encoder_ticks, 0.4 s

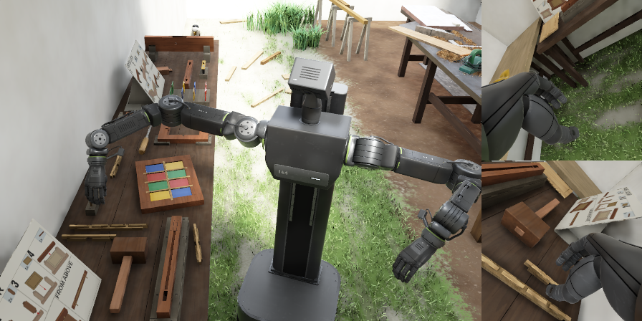R joints 46 99 -55 68 131 -62 -60, 390 -637 148, 0 0 -100, 93 36 0, 31, tips 12 18 105, 18 61 105, 3 61 105, -10 62 102, -23 64 92. L joints 130 100 -124 119 104 -65 -28, 398 363 154, 0 0 -100, -70 72 0, 39, tips 13 -14 105, 18 -65 105, 3 -65 105, -10 -66 102, -23 -68 92. Torso joints 622. Base. Camera 1336 158 1076, -79 -25 -55, -31 95 2
2572,3173,1417,2824,3536,1341,1369,31,12,18,105,18,61,105,3,61,105,-10,62,102,-23,64,92,3524,3185,642,3401,3226,1312,1734,39,13,-14,105,18,-65,105,3,-65,105,-10,-66,102,-23,-68,92,622,0,0,2048

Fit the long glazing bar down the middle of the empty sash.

2542,3136,1311,2806,3624,1446,1275,31,12,17,105,18,61,105,3,62,105,-10,62,102,-23,64,92,3524,3185,642,3401,3226,1312,1734,39,13,-13,105,18,-66,106,3,-66,105,-10,-66,102,-23,-67,92,622,0,0,2048
